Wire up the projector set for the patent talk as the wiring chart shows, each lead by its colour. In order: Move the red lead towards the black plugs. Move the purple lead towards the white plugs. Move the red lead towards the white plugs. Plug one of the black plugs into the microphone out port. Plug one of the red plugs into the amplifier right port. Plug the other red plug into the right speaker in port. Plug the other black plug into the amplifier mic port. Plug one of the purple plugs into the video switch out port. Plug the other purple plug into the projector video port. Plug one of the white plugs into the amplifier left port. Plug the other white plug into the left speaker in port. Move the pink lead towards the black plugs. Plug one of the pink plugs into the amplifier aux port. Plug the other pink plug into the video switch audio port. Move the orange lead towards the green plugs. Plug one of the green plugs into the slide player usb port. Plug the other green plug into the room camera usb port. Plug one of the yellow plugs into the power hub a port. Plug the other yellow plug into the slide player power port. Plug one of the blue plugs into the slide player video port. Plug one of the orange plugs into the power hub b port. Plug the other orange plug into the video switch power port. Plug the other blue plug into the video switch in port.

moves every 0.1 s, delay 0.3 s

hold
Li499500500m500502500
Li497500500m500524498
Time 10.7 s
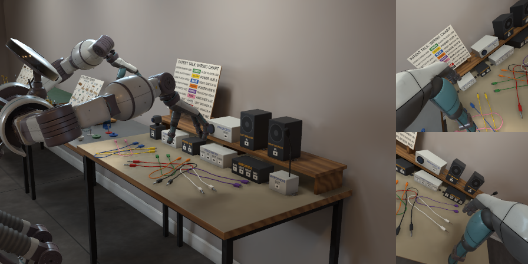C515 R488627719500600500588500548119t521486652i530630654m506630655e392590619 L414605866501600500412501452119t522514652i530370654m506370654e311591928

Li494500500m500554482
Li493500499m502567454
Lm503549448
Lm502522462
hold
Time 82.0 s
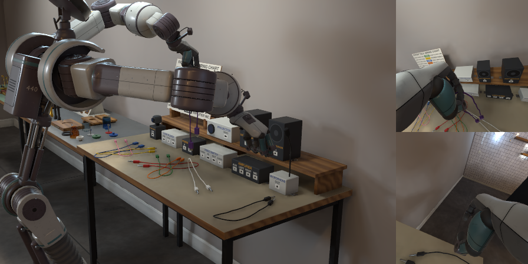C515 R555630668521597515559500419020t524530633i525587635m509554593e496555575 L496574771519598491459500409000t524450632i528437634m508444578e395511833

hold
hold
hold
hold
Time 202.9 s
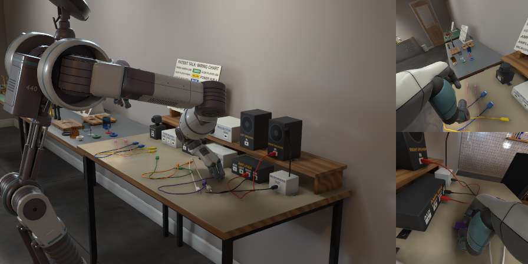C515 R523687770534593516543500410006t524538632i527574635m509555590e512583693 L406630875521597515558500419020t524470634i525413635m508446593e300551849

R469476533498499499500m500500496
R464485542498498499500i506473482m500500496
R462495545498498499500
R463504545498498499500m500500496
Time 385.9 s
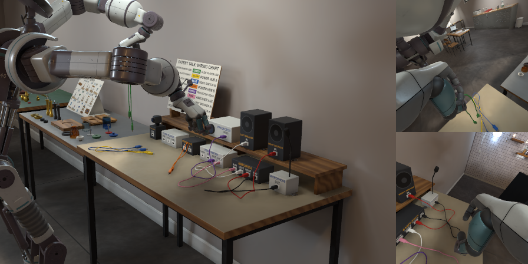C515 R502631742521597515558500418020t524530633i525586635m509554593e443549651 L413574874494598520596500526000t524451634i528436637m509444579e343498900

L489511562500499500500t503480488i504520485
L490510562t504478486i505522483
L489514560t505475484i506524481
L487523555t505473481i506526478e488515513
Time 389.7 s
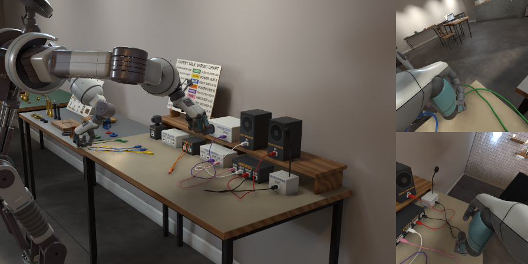C515 R502631742521597515558500418020t524530633i525586635m509554593e443549651 L348688890494598520595500531000t525451634i529436637m509444578e303571929

hold
Lt502489493i502512491m500501501
Lt500501497i499498496m500501506
Lt500514500i498483498m500500509
Lt500519500i497478499m500501513
Lt500519501i497480501
Lt500509500i499491501
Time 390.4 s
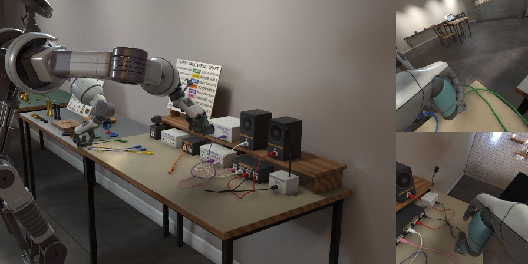C515 R502631742521597515558500418020t524530633i525586635m509554593e443549651 L347688890494598520595500531000t524452632i528434635m509445582e303571929

Lt500502500i500498500
hold
hold
hold
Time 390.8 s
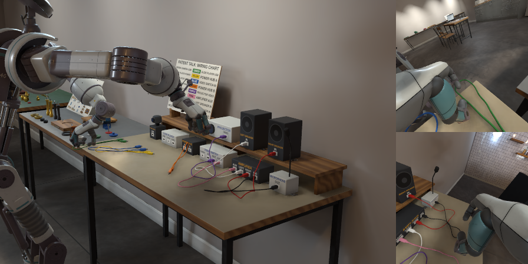C515 R502631742521597515558500418020t524530633i525586635m509554593e443549651 L347688890494598520595500531021t524470633i525413635m509446593e303571929

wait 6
L500499500
hold
hold
hold
L500498500
L500495500
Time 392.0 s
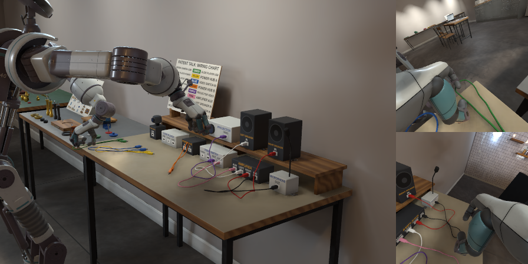C515 R502631742521597515558500418020t524530633i525586635m509554593e443549651 L347688890494598520595500531020t524470633i525413635m509446593e303571929

L501487500
L501477500
L501469500
L499467500
L499472500
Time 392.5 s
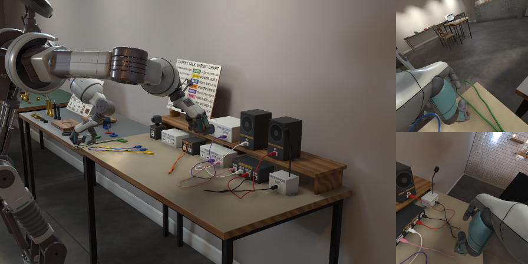C515 R502631742521597515558500418020t524530633i525586635m509554593e443549651 L348683890494598520595500531020t524470633i525413635m509446593e301568930

L500481500e497489501
L501490501
hold
L500499500
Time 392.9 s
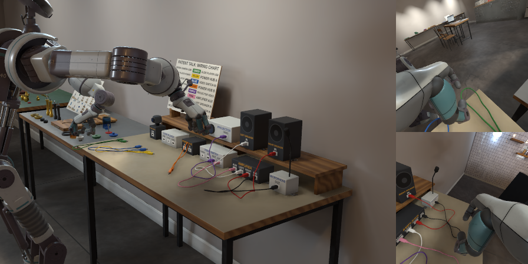C515 R502631742521597515558500418020t524530633i525586635m509554593e443549651 L347671890494598520595499531020t524470633i525413635m509446593e297563930

hold
hold
L502499501500503500500t500498500i500502500
L505498503500506500500t500497500i500501500
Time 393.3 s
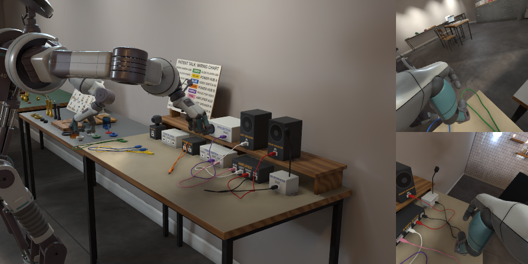C515 R502631742521597515558500418020t524530633i525586635m509554593e443549651 L348671890494598520595500531020t524470633i525413635m509446593e297562930

L510497506501512501500t501493498i501506498m500500499
L514496509502517501500t501500500i500501500m499500500
L519494511502524500500t500500499i500501500
L522492513503528500500t500491497i501509497m500500498e522488497
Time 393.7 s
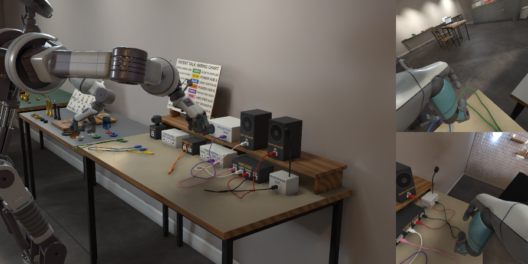C515 R502631742521597515558500418020t524530633i525586635m509554593e444549651 L349670891495598521597500523016t524467633i526415635m509446593e299561930

L523492514503530499500t500501501i500501501m500500501e521486497
L524492516504530499500t500499500i500502500m501500500e517485497
L523493515503530499500t499504502i499496502m500500502e512488498
L524492516504530498500e508486498
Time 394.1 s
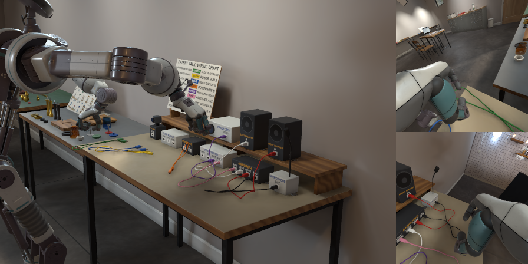C515 R502630742521597515558500418020t524530633i525586635m509554593e443549651 L358667896503597524599500487008t524462631i526422633m508446591e307557929

L523499516503531498500t500501501e504488499
L524504516503531498500e500492500
L524509516503531497500e490505502
L523512516502530497500e478517504
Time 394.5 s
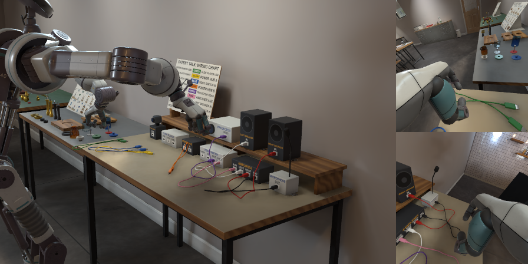C515 R502631742521597515558500418020t524530633i525586635m509554593e443549651 L368665902515596524585500448013t524465633i526418635m508446593e311552929

L522513517502530496500e468523505
L523513518502530496500e463524504
L522515517502530496500e460525503
L523515517501529495500e465517502
